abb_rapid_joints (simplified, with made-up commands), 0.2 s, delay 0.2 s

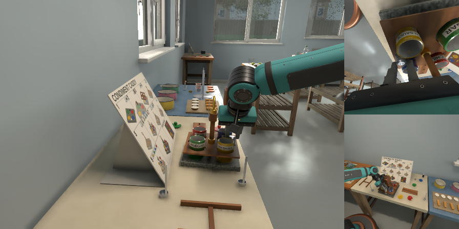R joints 15 -17 126 -32 63 82, 459 -212 90, 5 -50 -87, 99 11 0, 24. Camera 503 576 408, 20 -93 -31, -98 -21 1
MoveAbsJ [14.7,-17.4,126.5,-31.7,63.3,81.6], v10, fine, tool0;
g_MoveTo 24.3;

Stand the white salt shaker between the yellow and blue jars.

g_MoveTo 39.3;
